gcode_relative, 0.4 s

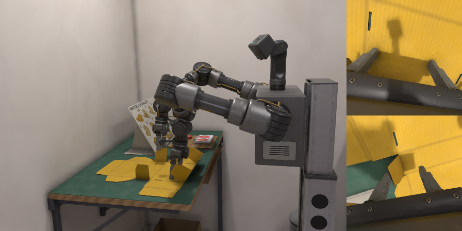R 595 -95 81, 4 14 -99, 4 99 14, 62. L 480 59 16, 18 0 -98, -3 -100 0, 110. Base. Camera 96 1395 553, 27 -94 -20, -96 -27 -4

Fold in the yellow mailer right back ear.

T1 G91 G1 X0.4 Y44.9 Z-19.5 A-1.6 B0.1 C0.3 S36.2
T2 G91 G1 X0.1 Y-0.2 Z-0.3 A0.0 B0.0 C0.0 S109.9
M100 (base) 0.0 0.0 0.1
